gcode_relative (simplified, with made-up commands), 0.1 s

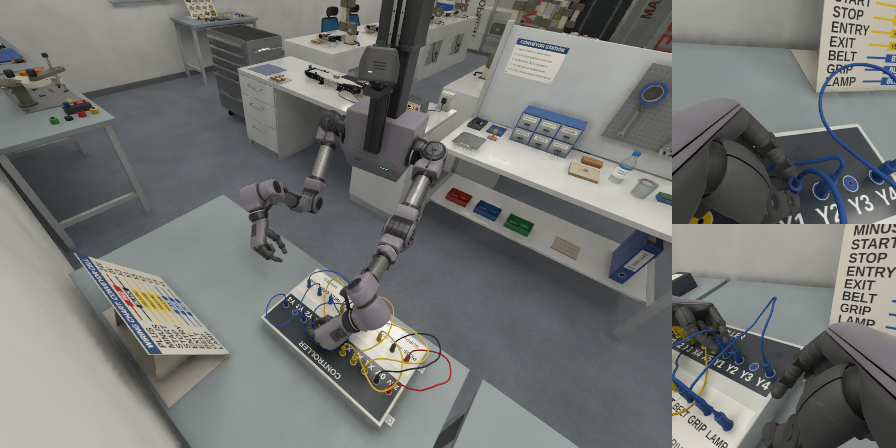R 610 -61 153, -20 68 -71, 98 15 -13, 11, tips 15 28 124, 22 65 126, 5 43 74, -11 40 66, -27 37 59. L 725 156 82, -27 -65 -71, -96 17 21, 0, tips 12 -35 124, 21 -56 126, 5 -45 60, -12 -43 56, -28 -41 51. Base. Camera 1106 406 936, -64 -35 -68, -52 85 6

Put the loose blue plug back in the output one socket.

T2 G91 G1 X-0.5 Y-0.7 Z-0.4 A0.0 B0.0 C0.0 S0.0
